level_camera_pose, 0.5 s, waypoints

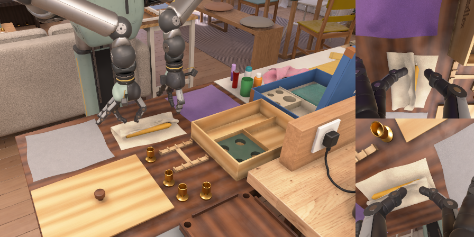R -166 610 922, 0 100 0, -99 0 -14, 23, tips 0 -24 144, 23 102 130, 0 16 145, -23 101 131. L -9 619 1028, 1 100 -3, 44 -4 -90, 31, tips 0 28 145, 23 -99 132, 0 -21 146, -23 -100 132. Base. Camera 1505, 0 55 84, 100 0 0
R458652481500600500401500486023t500500500i500500500m500500500r500500500 L498655507501600497544496410031t500500500i500500500m500500500r500500500 B500500500

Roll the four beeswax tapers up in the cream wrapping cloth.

R459655483500600500409500458026t500502501i500501500m500505501r500503497 L497660508501600497544496410029t500497500i500497497m500498500r500498498
